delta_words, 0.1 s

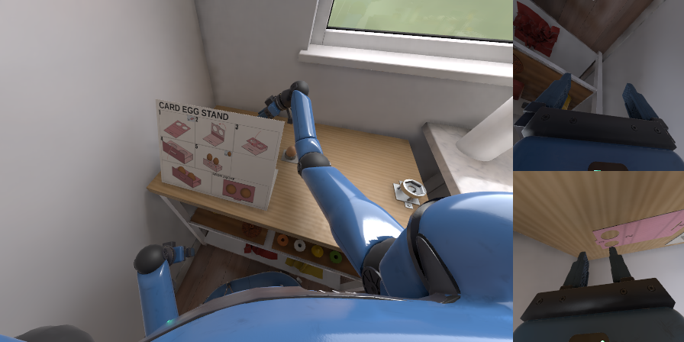R 16 482 713, -67 69 28, -39 0 -92, 39. L -306 734 157, -8 97 25, -98 -2 -22, 94. Base. Camera 1372, 0 78 62, 100 0 0

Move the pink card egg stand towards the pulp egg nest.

R down 3 L down 2 B500500500
